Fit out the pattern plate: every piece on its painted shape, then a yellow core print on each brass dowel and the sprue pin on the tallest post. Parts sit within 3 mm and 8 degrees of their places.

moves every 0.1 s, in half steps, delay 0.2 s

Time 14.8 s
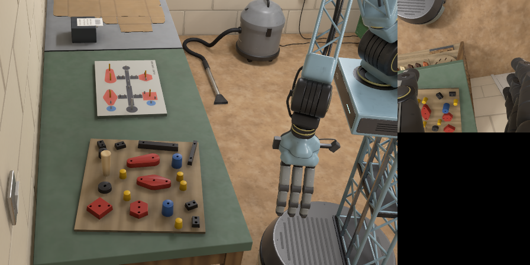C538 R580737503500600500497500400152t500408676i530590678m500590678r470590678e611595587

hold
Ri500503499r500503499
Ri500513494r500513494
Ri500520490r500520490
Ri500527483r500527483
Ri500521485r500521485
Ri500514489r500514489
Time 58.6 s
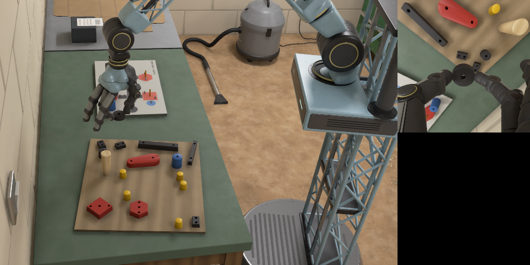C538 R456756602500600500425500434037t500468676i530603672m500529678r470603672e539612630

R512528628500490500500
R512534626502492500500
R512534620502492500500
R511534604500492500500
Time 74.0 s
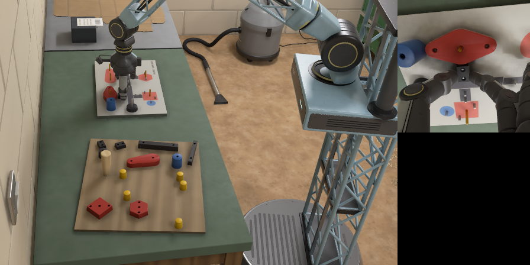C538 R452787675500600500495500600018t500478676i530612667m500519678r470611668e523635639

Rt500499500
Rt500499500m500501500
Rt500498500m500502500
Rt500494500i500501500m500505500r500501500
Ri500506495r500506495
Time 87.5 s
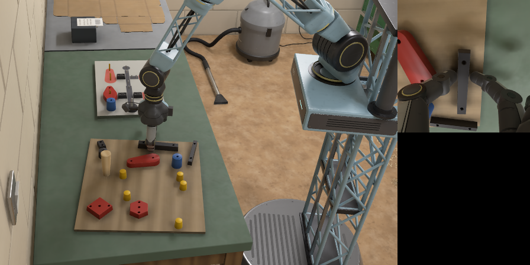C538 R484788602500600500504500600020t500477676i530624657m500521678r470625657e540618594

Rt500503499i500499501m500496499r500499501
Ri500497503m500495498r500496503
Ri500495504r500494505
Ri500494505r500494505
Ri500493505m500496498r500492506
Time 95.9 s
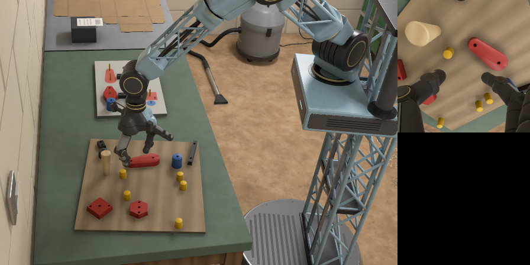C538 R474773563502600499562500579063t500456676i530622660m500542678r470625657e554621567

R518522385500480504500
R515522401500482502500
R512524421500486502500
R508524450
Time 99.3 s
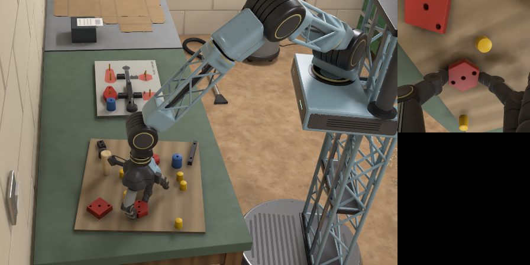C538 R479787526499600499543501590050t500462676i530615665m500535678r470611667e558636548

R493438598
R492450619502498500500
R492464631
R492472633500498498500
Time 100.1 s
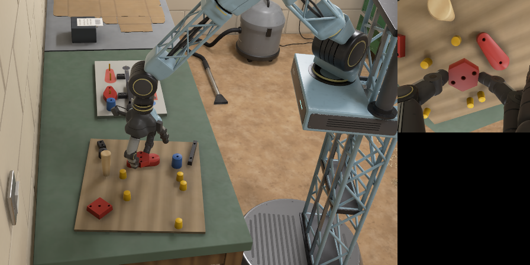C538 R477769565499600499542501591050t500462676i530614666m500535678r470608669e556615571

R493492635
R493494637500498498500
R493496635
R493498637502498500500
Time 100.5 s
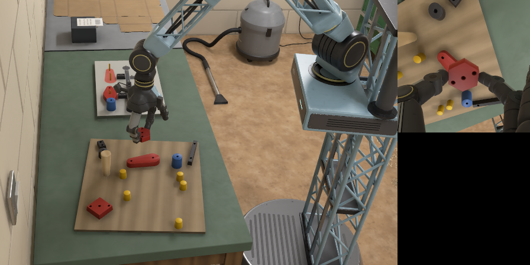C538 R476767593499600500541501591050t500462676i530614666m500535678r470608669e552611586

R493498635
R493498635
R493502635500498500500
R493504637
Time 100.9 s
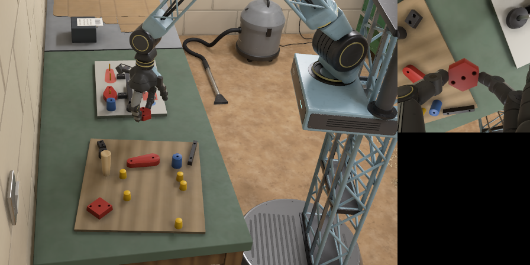C538 R474767621499600500539501592050t500462676i530614666m500535678r470608669e547609601

R493504635
R493504635
R493508635502498500500
R493510635
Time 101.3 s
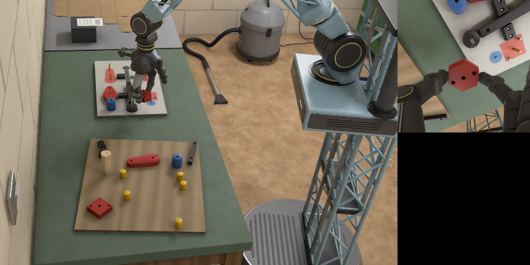C538 R473767650500600499538501592050t500462676i530614666m500535678r470608669e541611618

R492510633500498500500
R494512632
R495514634500498502500
R492516631
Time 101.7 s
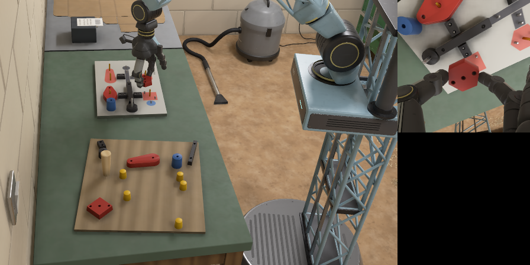C538 R471769678500600500537500593050t500462676i530614666m500535678r470608669e537615634

R494518614
R495522596502498500500
R497520564
R500516536
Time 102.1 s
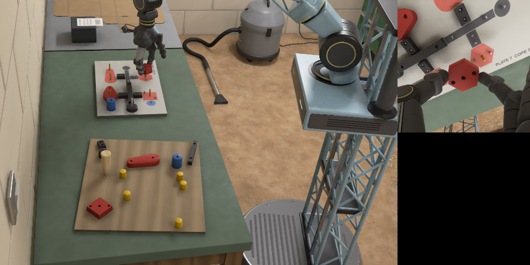C538 R470773704500600499536501593050t500462676i530614666m500535678r470608669e533623651

R501508514
hold
R498500500
hold
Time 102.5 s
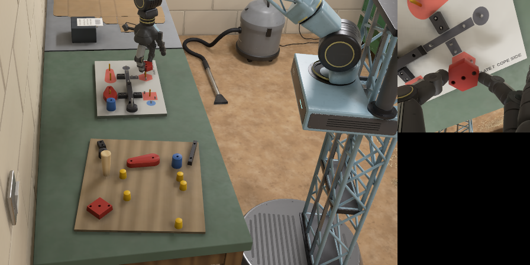C538 R470776714500600500535500594050t500462676i530614666m500535678r470608669e531627657

Rt500505499i500501499m500493498
R500506498500498500500t500508499i500499501m500488497r500496503
R500512498500496498500i500497502r500493504
R500514500i500496502r500492505
R500510500i500497502m500488497r500493504
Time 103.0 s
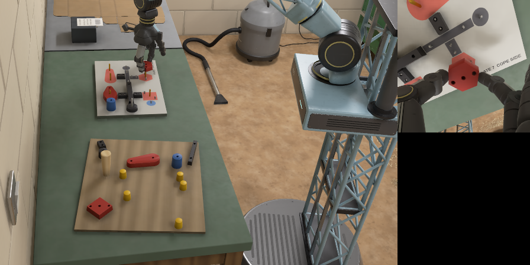C538 R469776714500600500535500594049t500462676i530613667m500534678r470608670e531628657

R502508500i500494504r500494503
R502508498i500493504
R500512498i500495503r500497501
R500516500
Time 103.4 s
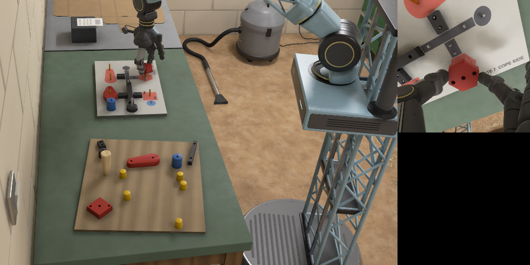C538 R470779714501600500533500594049t500463676i530609669m500534678r470599675e530629657

R500520500i500497502r500498501
R500520500
R500516500
R500512500i500500499
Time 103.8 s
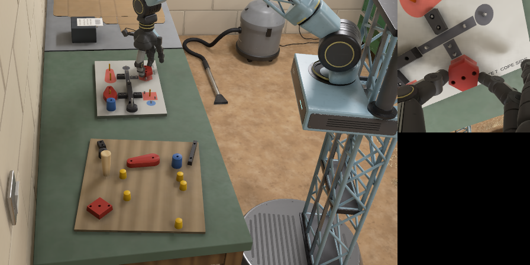C538 R470782714501600500533500594048t500463676i530603673m500534678r470595676e529631658

R500512500
R500512500i500499500
R500512500i500496502
R500508500i500494503
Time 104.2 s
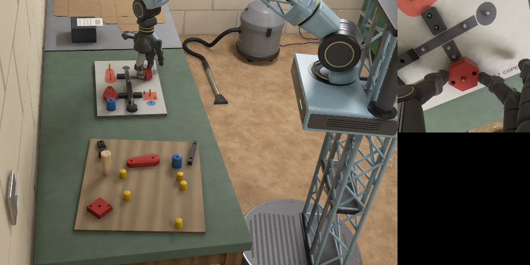C538 R469785714501600500533500594048t500463676i530601674m500534678r470594677e528633659

R500504500
hold
hold
Rt500504499m500494499
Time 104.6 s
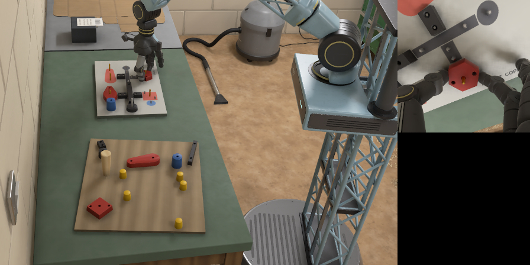C538 R469787714501600500533500594048t500463676i530596676m500534678r470594677e527634659

Rt500501500i500501500m500499500
Rt500499500m500501500
Rt500499500
Rt500499500m500501500
Rt500498500
Rt500496500m500503500
hold
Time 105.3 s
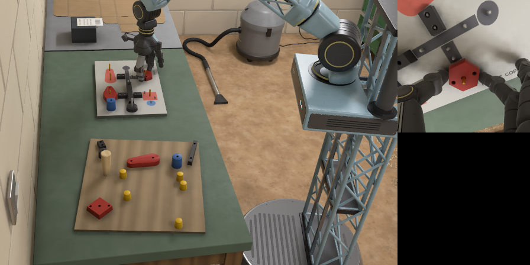C538 R469787714501600500533500594054t500460676i530596676m500537678r470594677e527634659

Ri500506496r500507497
Rt500499500i500514492r500517491
R502492500i500520487m500501500r500517490
R502480500i500516489r500516490
R505462488500496500500i500514489r500514490
R513444469500488500500i500509493r500511491
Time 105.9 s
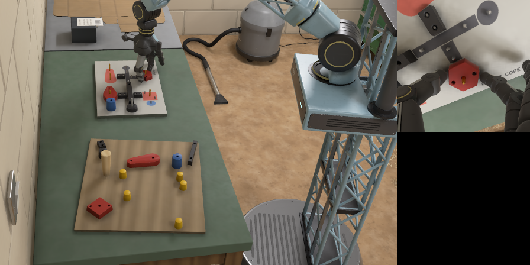C538 R470787714501600500533500594058t500458676i530609669m500539678r470608670e527634659

R523438447500478500500t500503500i500507495m500497500r500507494
R534446426500468500500t500507500m500493500
R540462414500462500500t500510500m500490500
R542474408500460500500t500512500m500489500
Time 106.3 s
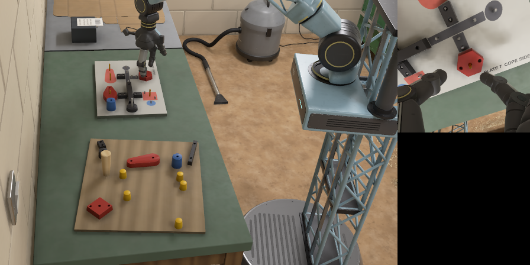C538 R472777708500600500525500597058t500458676i530624658m500539678r470621660e533625655

R543482404500460498500t500512500m500489500
R543488404500460498500t500503499i500499501m500496499r500499500
R541494404498460498500t500501500i500499500m500499500r500500499
R543498406498460498500t500502500i500500499m500498500r500501499
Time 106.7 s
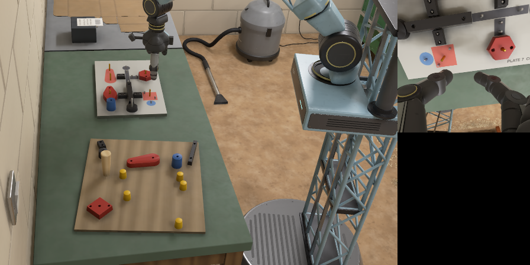C538 R481770689499600501498499600034t500470676i530625657m500527678r470625657e541612646

R543502406498460498500t500502500i500500499m500498500r500501499
R543504406500460500500t500505499i500497503m500493498r500497503
R543506406500460500500t500502500i500501500m500499500r500500501
R543506406498460498500i500501500m500498500
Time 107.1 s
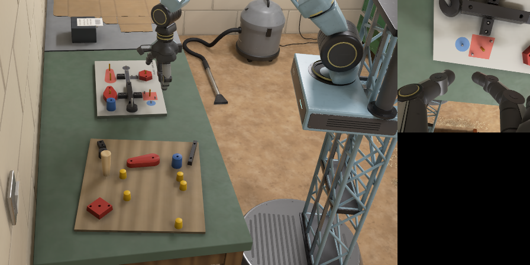C538 R490770669500600500468500595028t500473676i530624657m500524678r470625657e547605640

R541508406498460498500t500504499i500497503m500495499r500496503
R543510406498460500500t500499500i500500499m500501500r500500499
R543512404500462500500t500500501i500501499m500502501r500503497
R543514406500462500500t500499501i500503497r500505496
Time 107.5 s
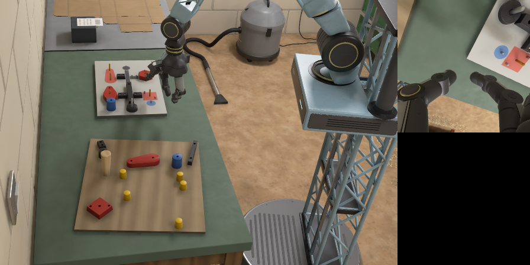C538 R499771649500600500442500581022t500475675i530624658m500520677r470622659e552600633

R541516406498460500500i500505496m500502501r500505496
R544518408498460498500r500504496
R544518408500460498500i500502498r500502498
R541520406500462500500r500503498
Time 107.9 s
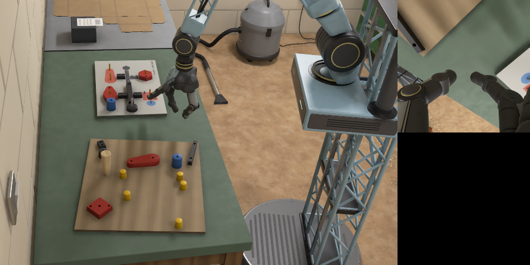C538 R508774629499600500421499561024t500475676i530623659m500522678r470623659e554599625

R538522414498464500500r500504496
R533522430498470500500r500502498
R524518449500478498500
R514516465500486500500
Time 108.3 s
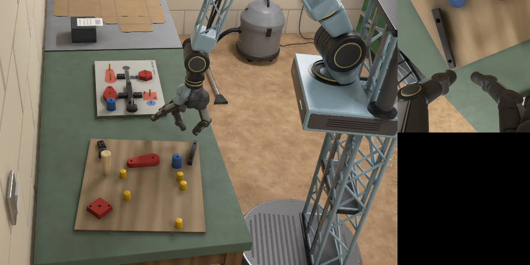C538 R516778610500600500407500537025t500475676i530625657m500523678r470624658e554600615

R509510482498492500500
R504506496
hold
hold
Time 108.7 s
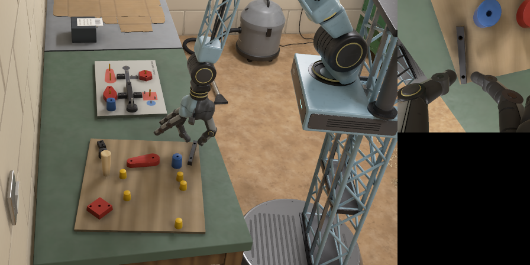C538 R520782602500600500403500525025t500475676i530625657m500523678r470625657e553602610

hold
R500506500
R500516500502500500500
R500528500
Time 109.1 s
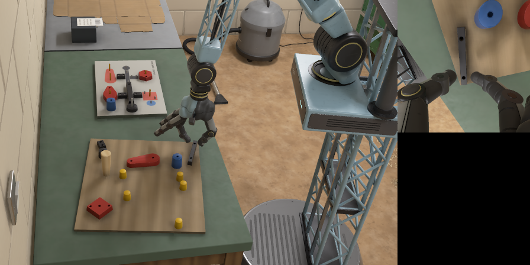C538 R520782602500600499403500525025t500475676i530625657m500523678r470625657e552602610

R500532500t500502500m500499500
R502524500t500501500
R500512500t500503499i500496503m500496499r500496504
Rt500503500i500500499m500497500r500499500
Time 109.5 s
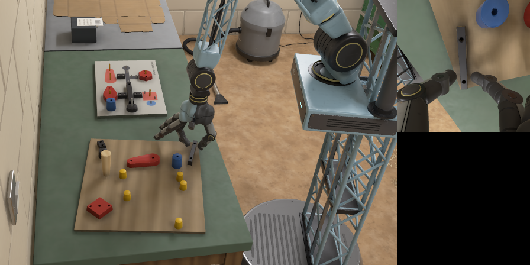C538 R520787602500600500403500525024t500475676i530625657m500523678r470625657e548606608

Rt500502499i500499500m500497499r500499501
R500500500t500502499i500497503m500498499r500497502
Rt500502500i500502499m500498500r500502498
Rt500503501m500497501r500502498
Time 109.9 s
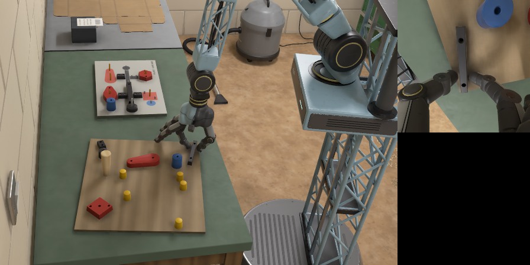C538 R520788602500600500403500525018t500478676i530623658m500519678r470623658e547607608

Rt500503501
Rt500504501m500496501
Rt500505500m500495500
Rt500501499m500498499
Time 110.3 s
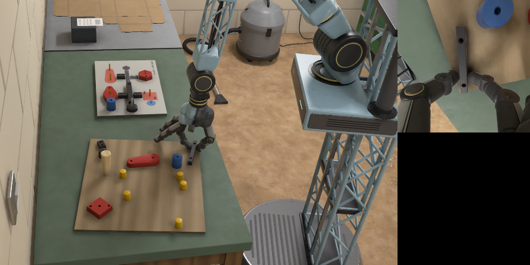C538 R520789602500600500403500525013t500480676i530624657m500517678r470624657e547607608

Rt500502499i500497503m500496498r500497503
Ri500494505r500495505
Rt500504499m500495499r500493506
hold
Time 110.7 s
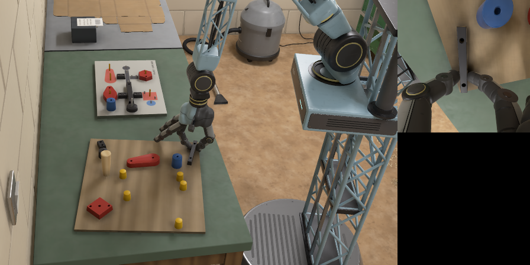C538 R520788602500600500403500525011t500481676i530624657m500516678r470624657e547607608

Ri500496503r500498502
Ri500495504m500495498r500497502
R500498502
R496490508
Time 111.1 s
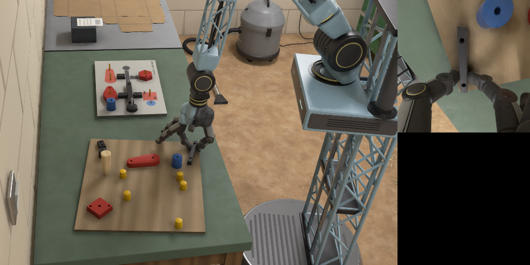C538 R520788602500600500403500525010t500482676i530618663m500515679r470618663e547607608

R489478519r500498501
R472470545500496500500
R455466572500494500500
R443468595500492498500
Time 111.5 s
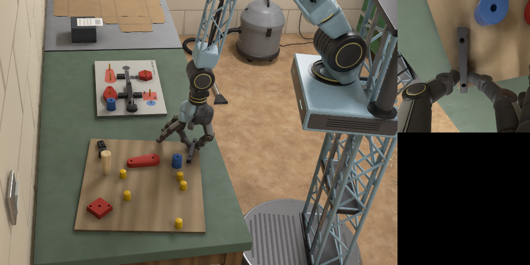C538 R519786604500600500403500525010t500482676i530614666m500515678r470614665e548605610

R435472605500490498500
R431478611500490500500
R431480611500490502500
R431484613500490500500
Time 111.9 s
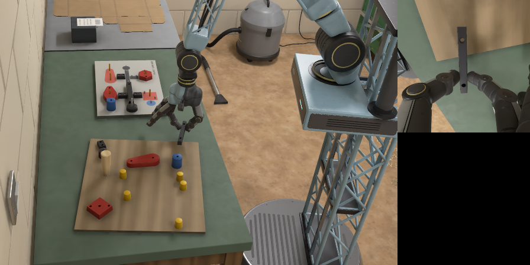C538 R508780622501600500402501519010t500482676i530614666m500515678r470613666e549603625

R431486611500490500500
R431488611500490502500
R431488611500490502500
R431492611500490502500
